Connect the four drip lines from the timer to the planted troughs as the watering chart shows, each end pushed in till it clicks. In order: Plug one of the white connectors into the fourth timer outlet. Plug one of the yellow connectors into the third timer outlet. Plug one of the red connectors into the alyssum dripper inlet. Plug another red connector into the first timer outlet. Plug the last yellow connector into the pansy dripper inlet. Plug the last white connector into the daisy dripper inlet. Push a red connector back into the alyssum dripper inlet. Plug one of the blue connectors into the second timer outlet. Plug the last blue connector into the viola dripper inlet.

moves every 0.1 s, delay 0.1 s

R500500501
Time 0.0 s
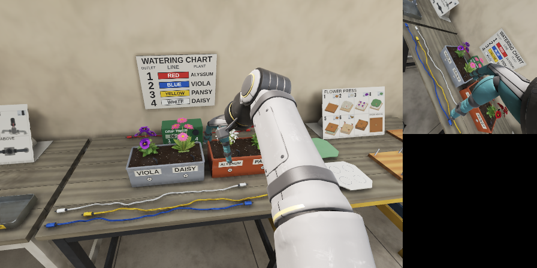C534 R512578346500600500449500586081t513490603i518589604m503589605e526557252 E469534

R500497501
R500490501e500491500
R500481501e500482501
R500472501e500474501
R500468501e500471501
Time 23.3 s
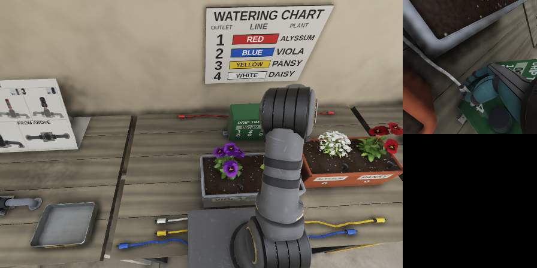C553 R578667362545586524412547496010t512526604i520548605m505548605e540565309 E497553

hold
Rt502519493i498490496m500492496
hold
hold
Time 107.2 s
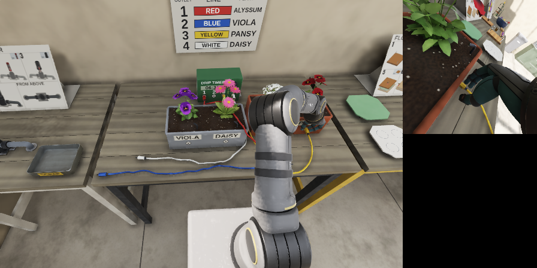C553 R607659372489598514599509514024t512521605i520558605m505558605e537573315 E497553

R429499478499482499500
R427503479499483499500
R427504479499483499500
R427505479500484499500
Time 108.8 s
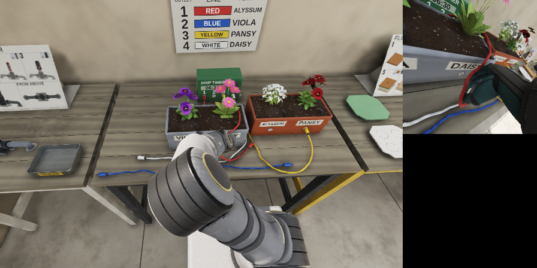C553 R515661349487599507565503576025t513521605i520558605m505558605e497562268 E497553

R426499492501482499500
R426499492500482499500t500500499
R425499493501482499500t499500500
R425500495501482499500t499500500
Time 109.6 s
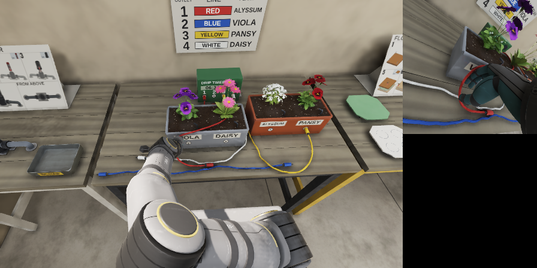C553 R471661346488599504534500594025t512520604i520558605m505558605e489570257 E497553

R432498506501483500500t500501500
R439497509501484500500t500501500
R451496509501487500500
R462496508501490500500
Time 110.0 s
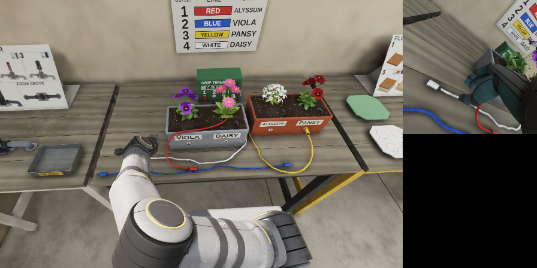C553 R450660348488599503518499598025t513521605i520558605m505558605e485575260 E497553

R477497505
R488498503
hold
R500500501
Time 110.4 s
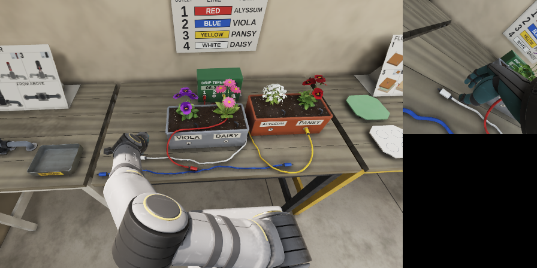C553 R444660349488599503513499599025t513521605i520558605m505558605e484577262 E497553

R501500501
hold
R500501501
R496512501500499500500
R490524501500498500500
R487535501500497501500
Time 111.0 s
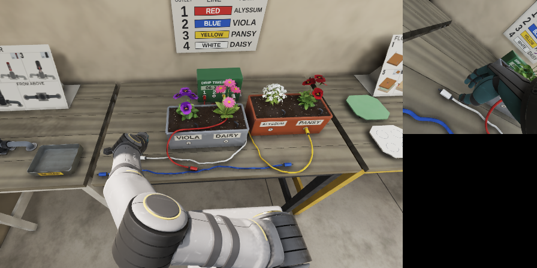C553 R443663350488599503512499599025t513521605i520558605m505558605e483579263 E497553

R486540501500497501500
R490538501
R495533500
R498522500
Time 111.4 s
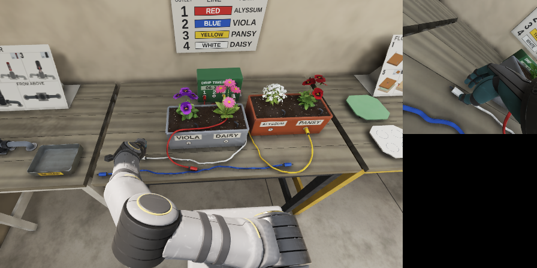C553 R439673350488599503509499600025t513521605i520558605m505558605e479586265 E497553

hold
R501504501
hold
hold
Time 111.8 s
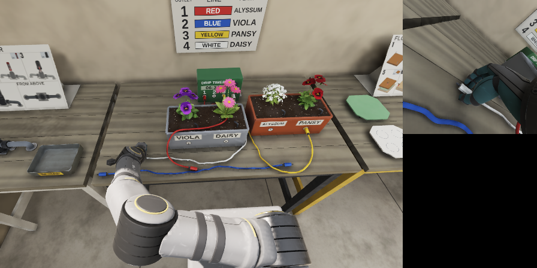C553 R439677350487599503509498600024t513521605i520558605m505557605e478588266 E497553

Rt500506500i500495500m500496501
hold
Ri500495500m500495500
Rt500505500i500495500m500494500
Rt500505500i500495500m500494500
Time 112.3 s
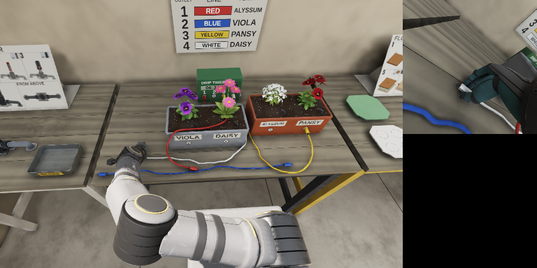C553 R439677350487599503509498600015t513526605i520553605m505554605e478588266 E497553

Rt500501500i500499500m500495500
Rt500505498i500497499m500498499
Rt501513496i499494498m500495498
Rt502520493i498490497m499492496
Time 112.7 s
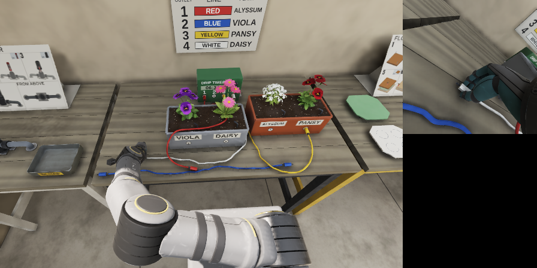C553 R439677350487599503509498600012t513527605i520551606m506552605e478588266 E497553

Rt502521492i498489496m499491496
Rm499490496
hold
Ri498489496
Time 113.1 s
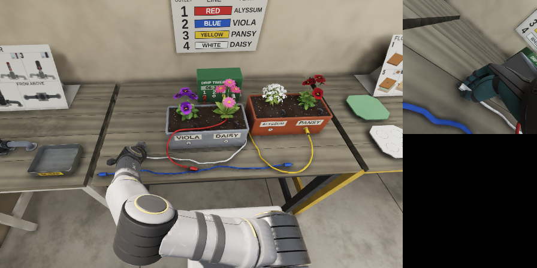C553 R439677350487599503509498600010t512529604i520551606m505551605e478588266 E497553

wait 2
R504487499499502500500
R508473498499505500500
R515465497499512500500
R523466496498518500500
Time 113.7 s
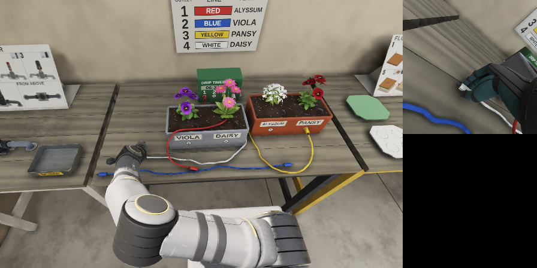C553 R440673350487599503512499599009t512529605i520551606m505551605e480585264 E497553

R529474495498522501500
R533481494498524501500
R536486494498525501500
R540488494498525501500
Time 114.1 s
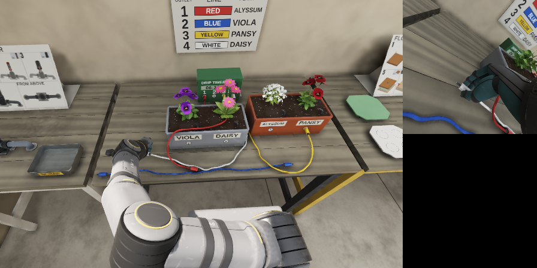C553 R449665348487599504534501594009t512529605i520551606m505551605e481582259 E497553

R545488493498525501500
R549488493498525501500
R555487492498525501500
R559486492498525501500
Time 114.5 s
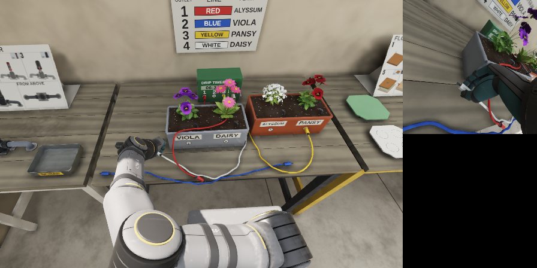C553 R462661346487599505558504581009t512529605i520551606m505551605e483578255 E497553

R564487492498525501500
R567489492498525501500
R570493492498525501500
R570498492499525501500
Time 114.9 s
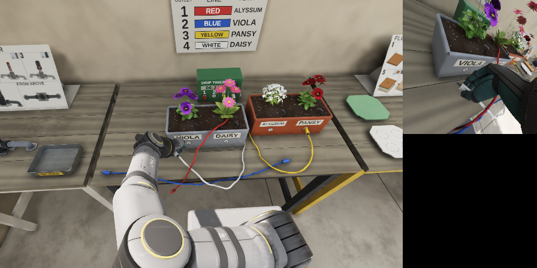C553 R485657343486599507580507560009t512529605i520551606m505551605e487574253 E497553

R569504493499525501500
R568509494499525501500
R567513496499525501500
R566517497499525501500
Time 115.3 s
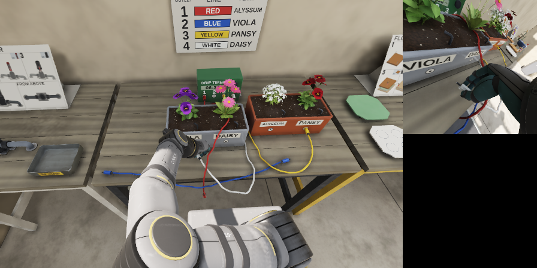C553 R503658341487599510592508539009t512529605i520551606m505551605e488572256 E497553

R561519501499523501500
R555520505500521502500
R545519509500518501500
R535516511500514501500
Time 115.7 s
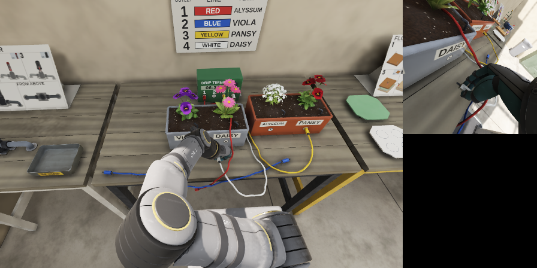C553 R524665342488598513599510513009t512529604i520551606m505551605e486573266 E497553

R522510509
hold
R505502502
hold
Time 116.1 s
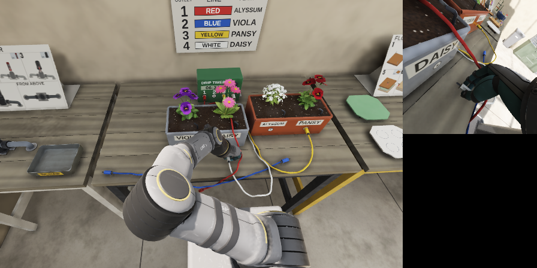C553 R529668344489598513599511506009t512529604i520550605m505551606e486575272 E497553

hold
hold
hold
hold
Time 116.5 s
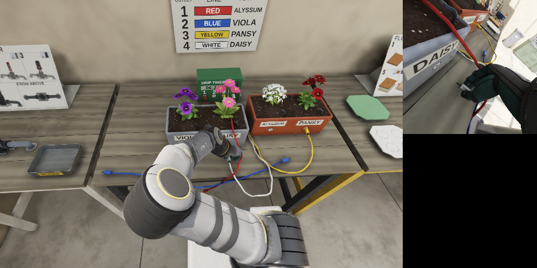C553 R529668344489598513599510506009t512529604i520550605m505551606e486575272 E497553

hold
hold
hold
hold
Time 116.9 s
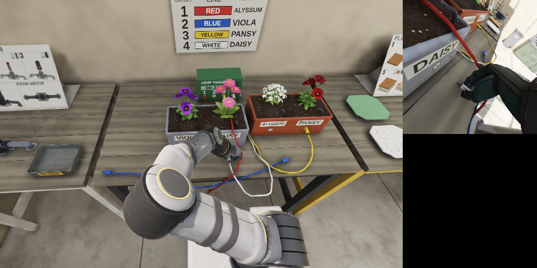C553 R529668344489598513599510506009t512529604i520550605m505551606e486575272 E497553

hold
hold
hold
hold
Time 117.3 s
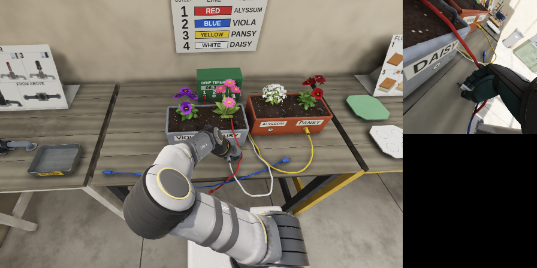C553 R529668344489598513599510506009t512529604i520550605m505551606e486575272 E497553

hold
hold
hold
Rt503521492
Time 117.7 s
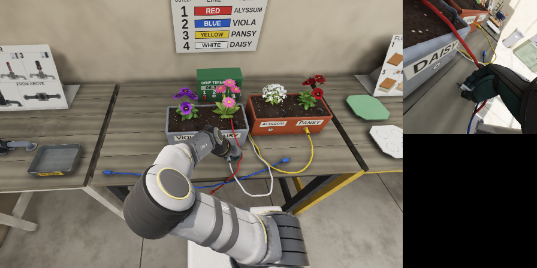C553 R529668344489598513599510506009t512529604i520550605m505552606e486575272 E497553

hold
hold
hold
hold
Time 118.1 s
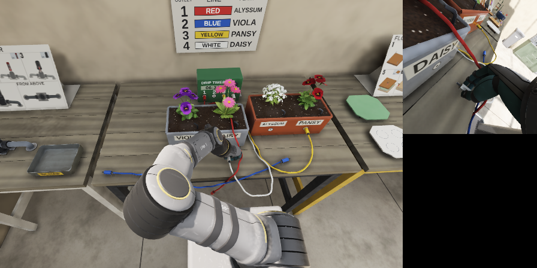C553 R529668344489598513599510506009t512529605i520550605m505552606e486575272 E497553

hold
hold
hold
hold
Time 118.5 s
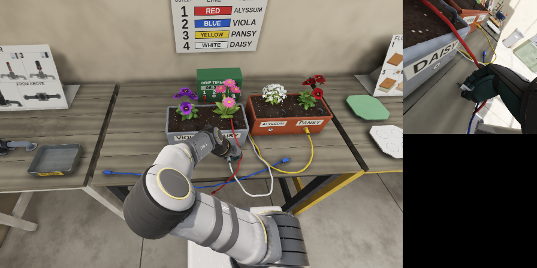C553 R529668344489598513599510506009t512529605i520550605m505552606e486575272 E497553

hold
hold
hold
hold
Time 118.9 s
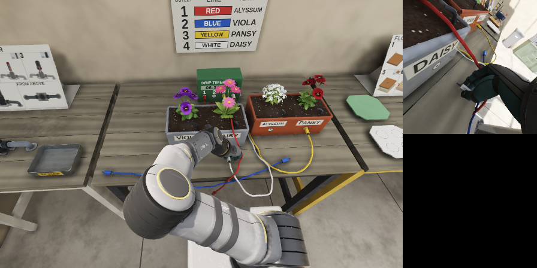C553 R529668344489598513599510506009t512529605i520550605m505552606e486575272 E497553

hold
hold
hold
hold
hold
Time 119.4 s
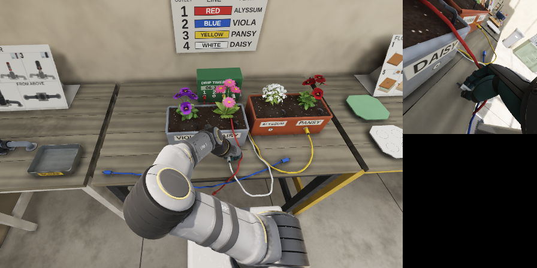C553 R529668344489598513599510506009t512529605i520550605m505552606e486575272 E497553

hold
hold
hold
hold
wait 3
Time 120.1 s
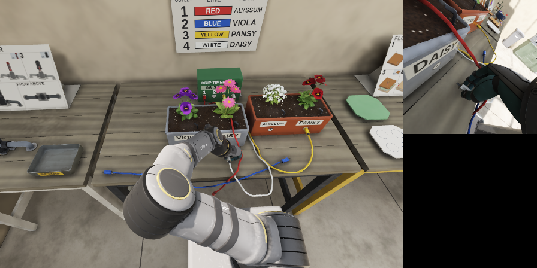C553 R529668344489598513599510506009t512529605i520550605m505552606e486575272 E497553

hold
hold
hold
hold
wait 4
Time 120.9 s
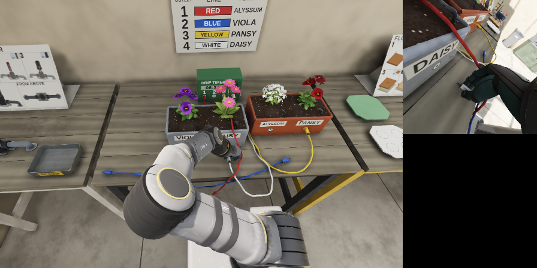C553 R529668344489598513599510506009t512529605i520550605m505552606e486575272 E497553

hold
hold
hold
hold
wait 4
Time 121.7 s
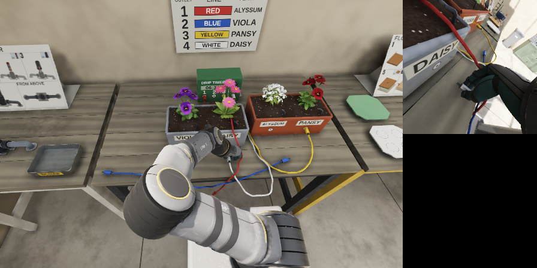C553 R529668344489598513599510506009t512529605i520550605m505552606e486575272 E497553

hold
hold
hold
hold
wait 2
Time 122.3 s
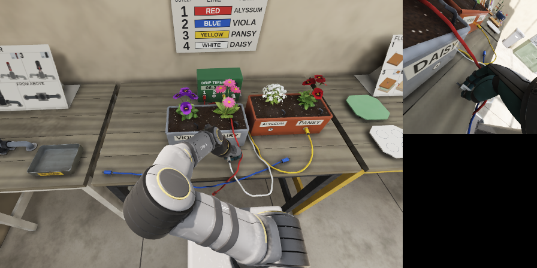C553 R529668344489598513599510506009t512529605i520550605m505552606e486575272 E497553

hold
hold
hold
hold
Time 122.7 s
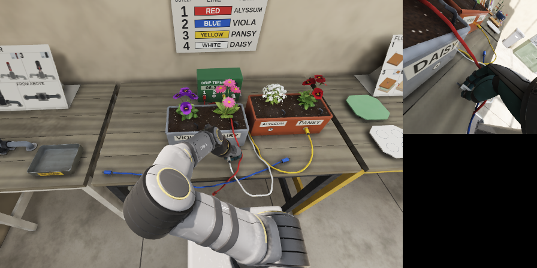C553 R529668344489598513599510506009t512529605i520550605m505552606e486575272 E497553

hold
R501500511500503501500
R500500522501505501500
R499500532501507501500
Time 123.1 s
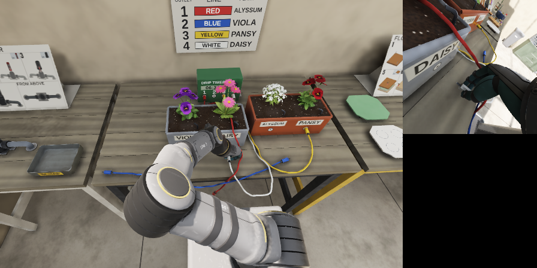C553 R529668346489598514599511504009t512529605i520550605m505552606e485576275 E497553

R498500535502508500500e495520525
R499500529
R499500522
R500500514
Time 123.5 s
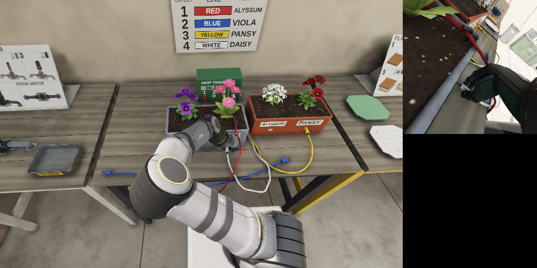C553 R528668356490598516599511497009t512529605i520550605m505552606e484581281 E497553

R501499509
R501499507
R501499505
hold
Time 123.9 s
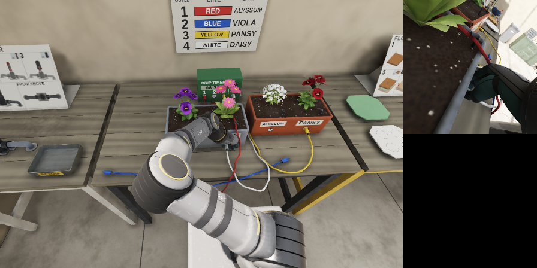C553 R528668358490598516599511497009t512529605i520550605m505552606e484582283 E497553

hold
hold
hold
hold
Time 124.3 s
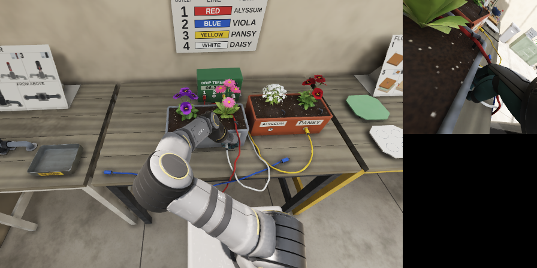C553 R528668358490598516599511497009t511529605i520550605m505552606e485582284 E497553

R501500499
R501500496
R502501496
R503502496
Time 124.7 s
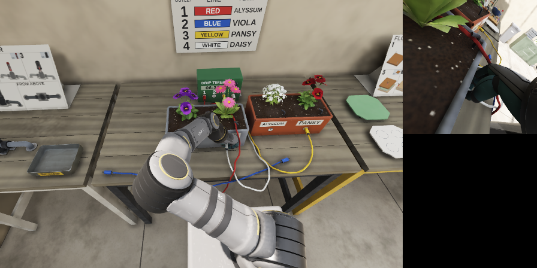C553 R528668357490598516599511497009t512529605i520550605m505551606e484582283 E497553

hold
R502501500
R501500502
R501500504
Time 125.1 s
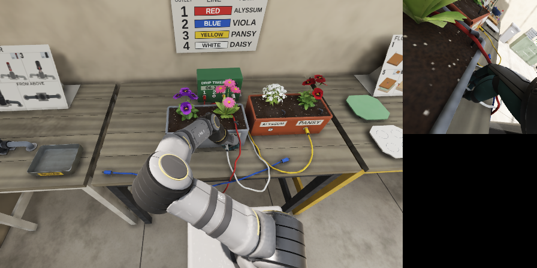C553 R529669357490598516599511497009t512529605i520550605m505551606e484582283 E497553

R501500505
R501500505
hold
R501500503
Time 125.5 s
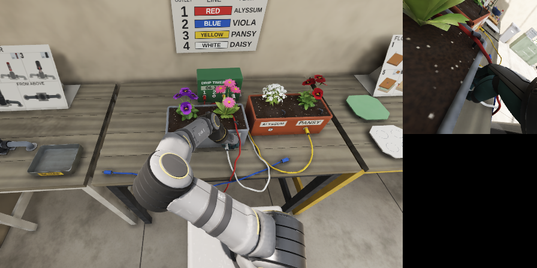C553 R529669358490598516599511497009t511529605i520550605m505552606e485582284 E497553

hold
hold
R501500503t504523491i498488496m500488495
R501500504t505525489i498488495m500488494
Ri498487495m499487494
